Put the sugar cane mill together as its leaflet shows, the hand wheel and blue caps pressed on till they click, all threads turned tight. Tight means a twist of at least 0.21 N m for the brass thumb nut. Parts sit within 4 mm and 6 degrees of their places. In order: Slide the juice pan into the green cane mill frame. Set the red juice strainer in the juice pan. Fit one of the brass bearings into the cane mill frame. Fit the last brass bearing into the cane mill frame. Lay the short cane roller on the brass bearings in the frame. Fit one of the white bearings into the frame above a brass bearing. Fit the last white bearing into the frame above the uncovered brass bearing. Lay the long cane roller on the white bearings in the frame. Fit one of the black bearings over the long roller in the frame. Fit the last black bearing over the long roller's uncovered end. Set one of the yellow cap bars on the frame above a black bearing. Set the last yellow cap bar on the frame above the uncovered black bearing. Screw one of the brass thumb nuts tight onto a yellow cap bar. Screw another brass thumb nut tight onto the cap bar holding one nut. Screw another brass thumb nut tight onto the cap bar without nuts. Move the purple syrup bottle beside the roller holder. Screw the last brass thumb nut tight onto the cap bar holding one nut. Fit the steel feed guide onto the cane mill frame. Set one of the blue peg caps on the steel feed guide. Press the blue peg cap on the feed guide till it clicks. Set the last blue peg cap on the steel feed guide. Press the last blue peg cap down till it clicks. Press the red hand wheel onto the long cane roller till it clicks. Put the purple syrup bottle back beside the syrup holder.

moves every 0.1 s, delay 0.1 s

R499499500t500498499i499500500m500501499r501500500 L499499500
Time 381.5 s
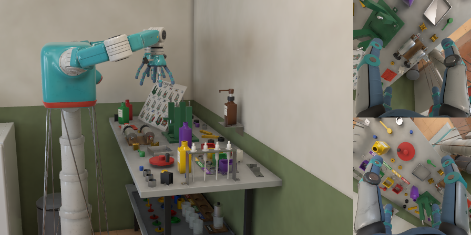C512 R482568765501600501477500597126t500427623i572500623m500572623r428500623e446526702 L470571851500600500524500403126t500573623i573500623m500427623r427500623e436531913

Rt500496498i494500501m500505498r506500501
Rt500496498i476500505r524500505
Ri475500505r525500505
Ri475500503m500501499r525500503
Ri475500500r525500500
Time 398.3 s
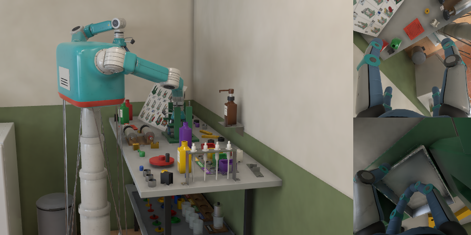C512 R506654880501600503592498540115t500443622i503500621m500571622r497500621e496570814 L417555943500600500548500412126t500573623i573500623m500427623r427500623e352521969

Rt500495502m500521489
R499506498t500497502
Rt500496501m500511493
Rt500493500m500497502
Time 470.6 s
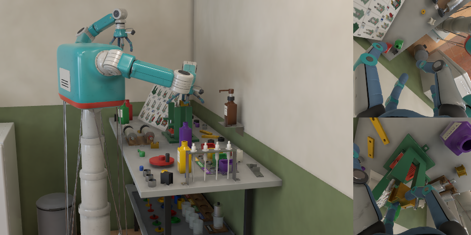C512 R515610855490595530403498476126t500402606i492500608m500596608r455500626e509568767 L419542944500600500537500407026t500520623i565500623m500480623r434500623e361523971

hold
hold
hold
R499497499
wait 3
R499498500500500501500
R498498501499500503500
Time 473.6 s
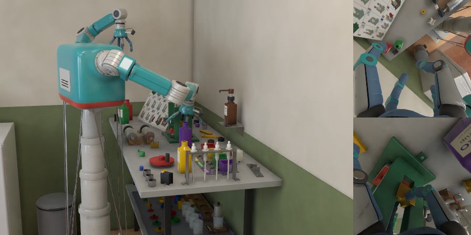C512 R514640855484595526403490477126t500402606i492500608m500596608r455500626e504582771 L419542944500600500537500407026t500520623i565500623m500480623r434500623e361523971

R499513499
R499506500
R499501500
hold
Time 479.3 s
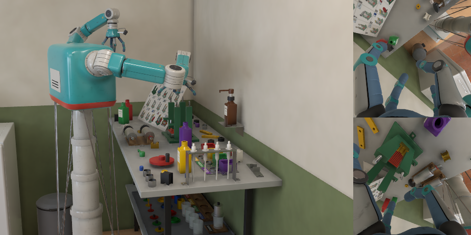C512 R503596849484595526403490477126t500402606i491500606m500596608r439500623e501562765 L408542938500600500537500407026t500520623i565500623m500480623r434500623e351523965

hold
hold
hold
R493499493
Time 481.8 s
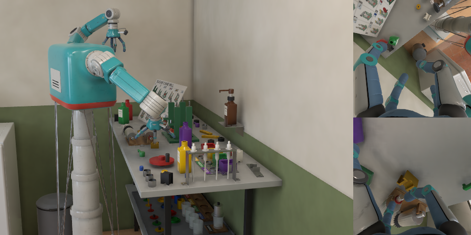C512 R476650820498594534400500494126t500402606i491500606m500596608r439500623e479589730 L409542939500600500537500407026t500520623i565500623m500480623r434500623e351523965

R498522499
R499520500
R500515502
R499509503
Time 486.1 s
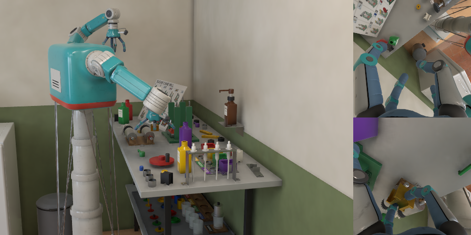C512 R476631821498594533400501493126t500402606i491500609m500596608r454500625e485580732 L409542939500600500537500407026t500520623i565500623m500480623r434500623e351523965

R500439500500498500500
R500440500499498500500
R501442503499498500500e515474512
R503448509499498500500e515478518
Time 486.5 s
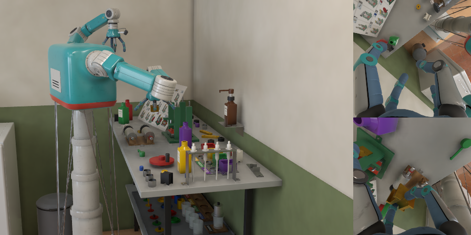C512 R476606822498595532401501490126t500402606i491500609m500596608r454500625e492567735 L409542939500600500537500407026t500520623i565500623m500480623r434500623e351523965

R508462521499498500500
R514476535500498500500
R519489546500498500500
R522496553499498500500
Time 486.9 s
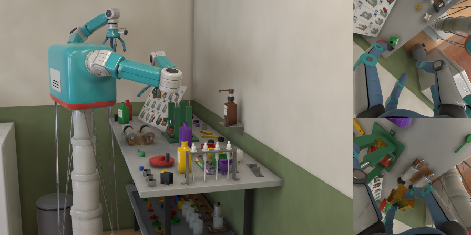C512 R482595835497595531401501487126t500402606i491500609m500596608r454500625e498563750 L409542939500600500537500407026t500520623i565500623m500480623r434500623e351522965

R523498555499498500500
R523498555500498500500
R523499555500498499500
R523499554500498499500
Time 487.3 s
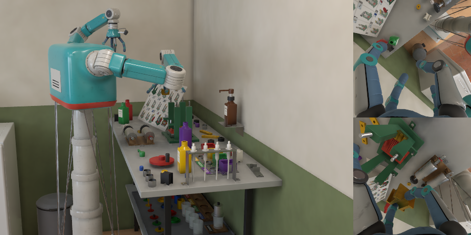C512 R493595862495596528401500483126t500402606i491500609m500596608r454500625e501562774 L409542939500600500537500407026t500520623i565500623m500480623r434500623e351522965

R523498554500498499500
R522499554501498499500
R521503550501498499500
R519509544500498499500
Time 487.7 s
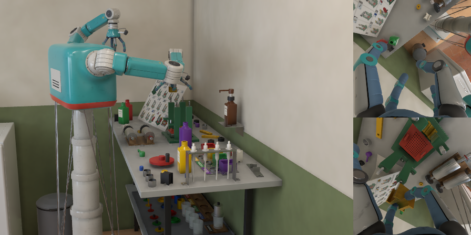C512 R501596882495596528402500480126t500402606i491500609m500596608r454500625e496558797 L409542939500600500537500407026t500520623i565500623m500480623r434500623e351522965

R513521530
R507530516500499500500
R503529506501499500500
R501521501501499499500
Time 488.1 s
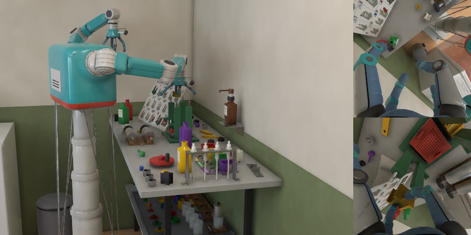C512 R505607892494596527402500478126t500402606i491500609m500596608r454500625e491561807 L409542939500600500537500407026t500520623i565500623m500480623r434500623e351522965

R500510499
hold
hold
hold
hold
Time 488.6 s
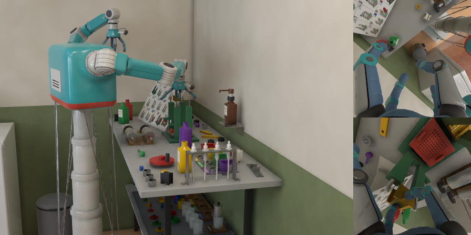C512 R505610892495596527402501478126t500402606i491500609m500596608r454500625e490563807 L409542939500600500537500407026t500520623i565500623m500480623r434500623e351522965

hold
R499497499
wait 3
R498499499
R498501499501500499500
R498503499
R499505499
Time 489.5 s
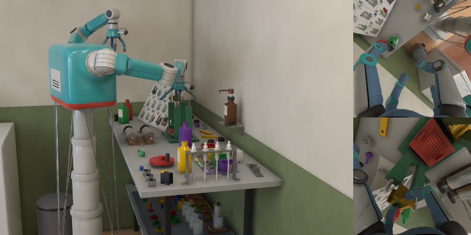C512 R505611891495596528402502478126t500402606i491500609m500596608r454500625e491563806 L409542939500600500537500407026t500520623i565500623m500480623r434500623e351522965

R499506499
R499505499
R499502500
hold
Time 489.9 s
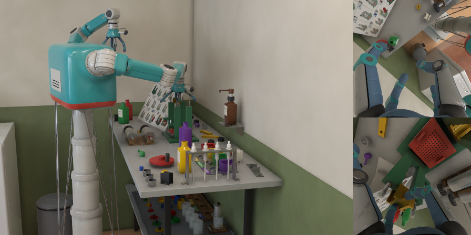C512 R505614891495596528402502478126t500402606i491500609m500596608r454500625e490565806 L409542939500600500537500407026t500520623i565500623m500480623r434500623e351522965

hold
hold
R499506499
R499515499
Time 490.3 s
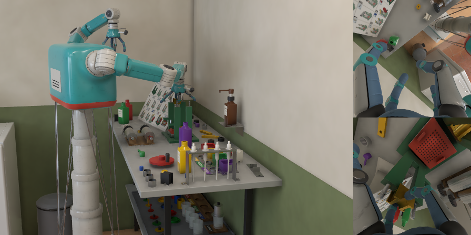C512 R505615891495596528402502478126t500402606i491500609m500596608r454500625e490565806 L409542939500600500537500407026t500520623i565500623m500480623r434500623e351522965

R499524499
R499528499
R499531499
R499532499
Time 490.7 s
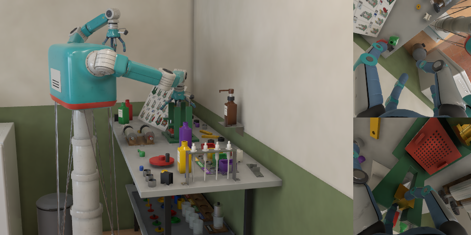C512 R505628891495596528402501478126t500402606i491500609m500596608r454500625e487571807 L409542939500600500537500407026t500520623i565500623m500480623r434500623e351522965

R500531499
R499530499
R499526499
R499522499
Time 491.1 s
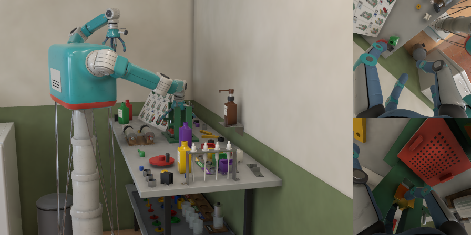C512 R505641891495596528402502478126t500402606i491500609m500596608r454500625e483577809 L409542939500600500537500407026t500520623i565500623m500480623r434500623e351522965

R500513500
R500506500
hold
R499499499
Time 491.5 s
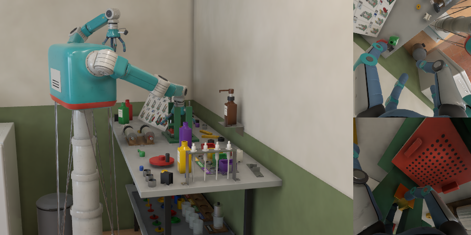C512 R505645891495596528402502478126t500402606i491500609m500596608r454500625e481578811 L409542939500600500537500407026t500520623i565500623m500480623r434500623e351522965

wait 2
Ri500500501r488500499
Ri500500501r487500499
Rr487500498
R499499500i500500499r491500499
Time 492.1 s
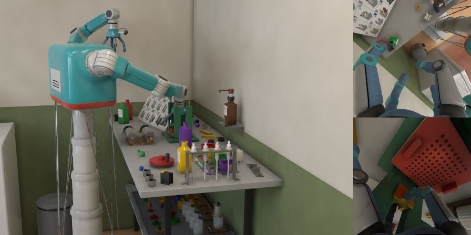C512 R505646891495596528402502478126t500402606i490500609m500596608r445500625e481579811 L409542939500600500537500407026t500520623i565500623m500480623r434500623e351522965

Rr495500500
Rr498500500
hold
Ri500500501r501500500
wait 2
R499496498
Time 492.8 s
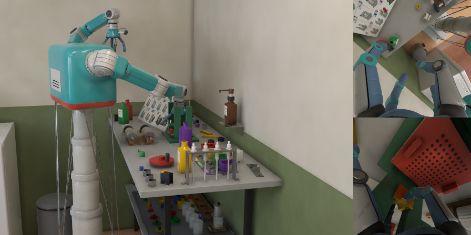C512 R505646891495596528402502478126t500402606i491500609m500596608r439500624e481579811 L409542939500600500537500407026t500520623i565500623m500480623r434500623e351522965

R500491497
R500479497
R500465498
R500455499r500500499e516480492
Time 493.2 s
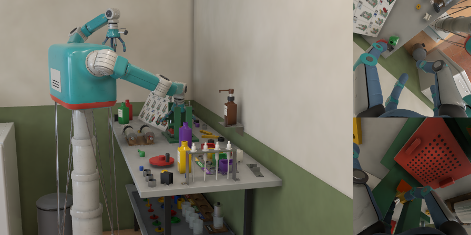C512 R505637890496596528402502478126t500402606i490500609m500596608r439500624e485576807 L409542939500600500537500407026t500520623i565500623m500480623r434500623e351522965

R500450500
R499448500
R499450499
R500459499
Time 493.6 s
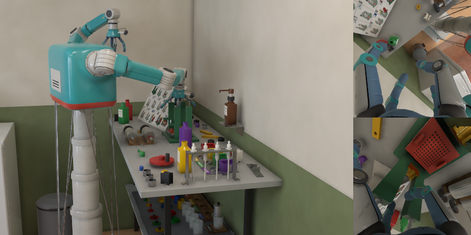C512 R505616890496596528402502478126t500402606i490500609m500596608r439500623e490566805 L409542939500600500537500407026t500520623i565500623m500480623r434500623e351523965

R499468500
R499482500
hold
hold
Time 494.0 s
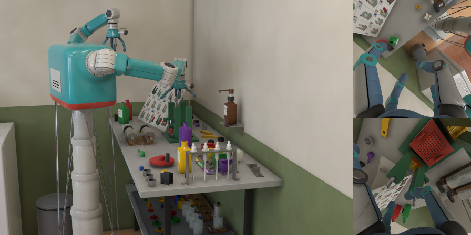C512 R505608890495596528402502478126t500402606i490500609m500596608r439500623e491562805 L409542939500600500537500407026t500520623i565500623m500480623r434500623e351523965

hold
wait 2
R490499497t500527516i535500515m500468515r501500500
R479499494t500537517i569500514m500464515
R464499491m500467513
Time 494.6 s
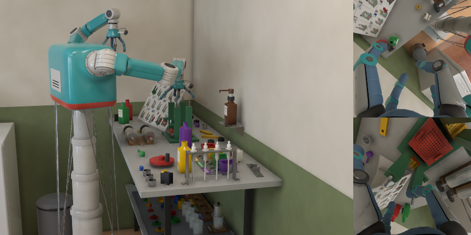C512 R501608890495596528402502478126t500422619i514500622m500576619r440500623e492564803 L409542939500600500537500407026t500520623i565500623m500480623r434500623e351523965

R452498488t500518504
R443498486
R441499485
R443503484499497499500e499507497
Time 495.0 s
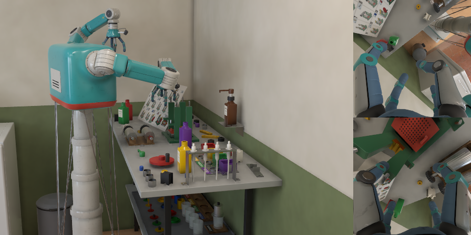C512 R479608884496596528402502478107t500440623i558500623m500560623r440500623e493568798 L409542939500600500537500407026t500520623i565500623m500480623r434500623e351523965

R446507483497493498500
R452517478495486496500
R459527473493478494500
R464534469491471494500
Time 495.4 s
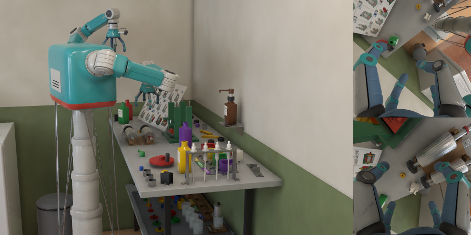C512 R458616874497598521409506459107t500440623i559500623m500560623r440500623e491572799 L409542939500600500537500407026t500520623i565500623m500480623r434500623e351523965

R467538468490468494500
R469538469490469495500
R471535471490471496500
R477527477492477497500
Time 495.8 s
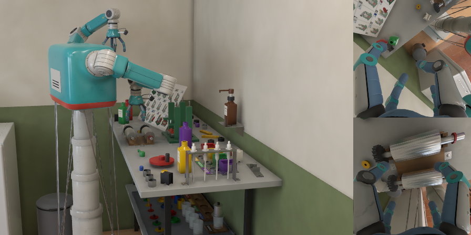C512 R445633861499600505438503422107t500440623i559500623m500560623r440500623e489576800 L409542939500600500537500407026t500520623i565500623m500480623r434500623e351523965

R484518485495485499500
R493508492498492500500
R498502497
hold
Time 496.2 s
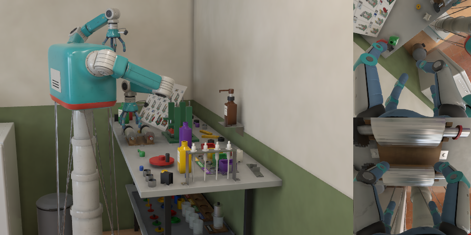C512 R441638856500600500450500413107t500440623i559500623m500560623r440500623e487578801 L409542939500600500537500407026t500520623i565500623m500480623r434500623e351523965

hold
hold
hold
R500499501
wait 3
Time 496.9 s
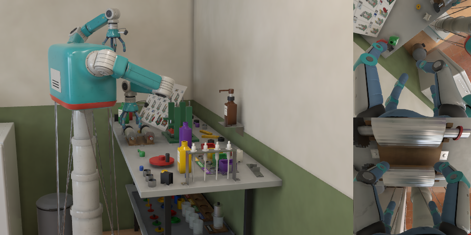C512 R441638857500600500450500414107t500440623i559500623m500560623r440500623e487578801 L409542939500600500537500407026t500520623i565500623m500480623r434500623e351523965

R498503501
R498508502500501500500
R497513504
R497517504
R498520502500501499500
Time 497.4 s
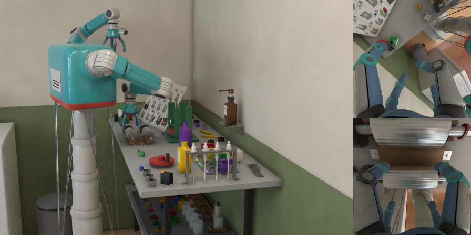C512 R440643858500600500449500414107t500440623i559500623m500560623r440500623e485581802 L409542939500600500537500407026t500520623i565500623m500480623r434500623e351523965

R499521501
R499517500
R499512500
hold
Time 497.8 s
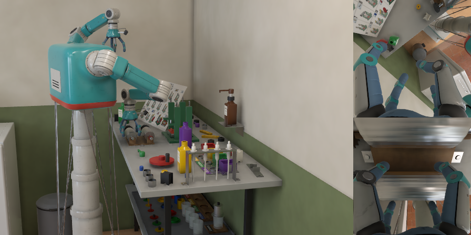C512 R440651859501600500448501414107t500440623i559500623m500560623r440500623e483584802 L409542939500600500537500407026t500520623i565500623m500480623r434500623e351523965

R500501499
hold
hold
Rt500507501i496500500m500496500r504500500
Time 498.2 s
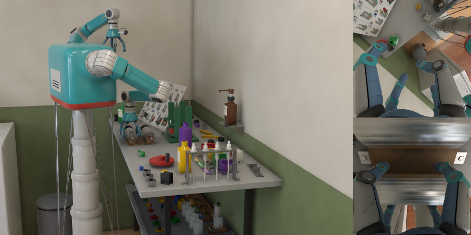C512 R440652859501600500448501414107t500440623i559500623m500560623r440500623e483584802 L409542939500600500537500407026t500520623i565500623m500480623r434500623e351523965

Rt500514501i488500500m500489500r512500500
Rt500513500i488500500m500489500r512500500
Ri488500500m500489500r512500500
Rt500498500i495500500m500490500r510500500
Rt500490500i499500500m500495500r505500500
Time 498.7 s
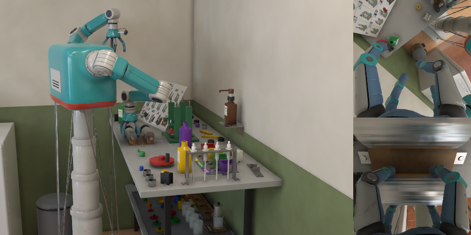C512 R440652859501600500448501414082t500452623i547500623m500548623r453500623e483584802 L409542939500600500537500407026t500520623i565500623m500480623r434500623e351523965

Ri501500500m500495500r501500500
Rt500514499i476500496m500477496r523500496
Rt500536493i453500483m500456483r544500483
Rt500548484i441500466m500444466r555500466
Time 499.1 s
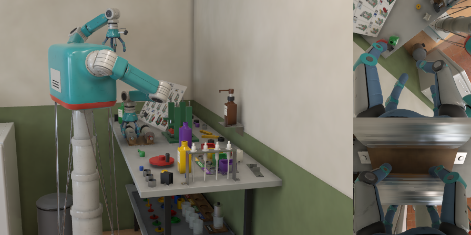C512 R440652859501600500448501414078t500451624i546500623m500542623r459500623e483585802 L409542939500600500537500407026t500520623i565500623m500480623r434500623e351523965

Rt500541485
R499497501500500500500t500537487i446500470m500449471r550500471
Rt500531492i452500478m500454478r545500478
Rt500525495i458500484m500460484r539500484
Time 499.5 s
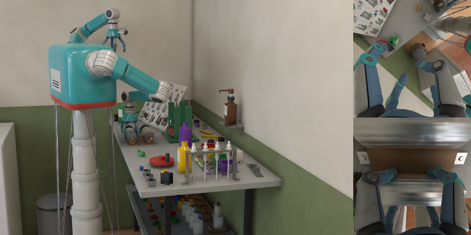C512 R440653859501600500448500414073t500455623i544500623m500541623r460500623e483585802 L409542939500600500537500407026t500520623i565500623m500480623r434500623e351523965

Rt500521496i462501487m500465487r534501487
Rt500519497i465501489m500468489r532501489
Rt500519497i466501490m500468490r531501490
R499496500i464501489m500467489r532501489
R499495500t500522496i462501487m500465487r534501487
Rt500523495i460502486m500463486r537502485
Rt500524495i460502486r537502485
Ri460502486r536502486
Rt500523495i460502486r536502486
R499492499i461502486r536502486
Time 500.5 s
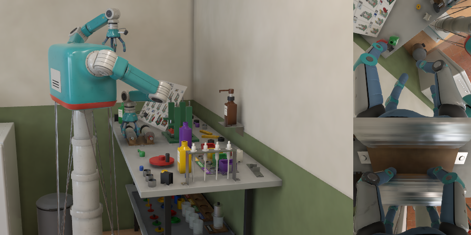C512 R440652859500600500448500414074t500454623i544500623m500542623r460500623e483585802 L409542939500600500537500407026t500520623i565500623m500480623r434500623e351523965

R499485499i461502486r535502486
R499477500i461502487m500464487r535502487
R499470500i461503487r535503487
R500466500t500522496i461503487r535503487
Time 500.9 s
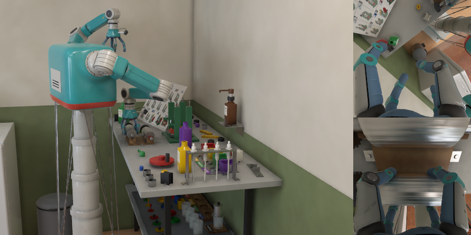C512 R440645859500600500448500414074t500454623i544500623m500542623r460500623e485581803 L409542939500600500537500407026t500520623i565500623m500480623r434500623e351523965

R500471500i461503487r535503487
R499480499i461503487r535503487
R499490499i461503486r535503486
Rt500523495i461503486m499464486r536503486
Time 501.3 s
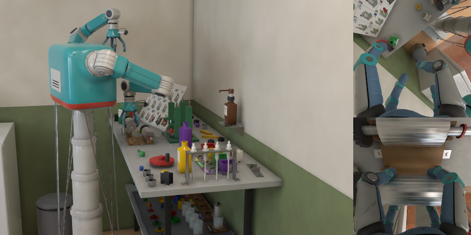C512 R440638859500600500448500414074t500454623i544500623m500542623r460500623e486577804 L409542939500600500537500407026t500520623i565500623m500480623r434500623e351523965

Ri461504486m499464486r536504486
Ri461504486m499464486r536504486
R503492501i461504486m499464486r535504486
R510486503501500498500i461504486r535504486
R522476507501500495500i461504486r535504486e507487498
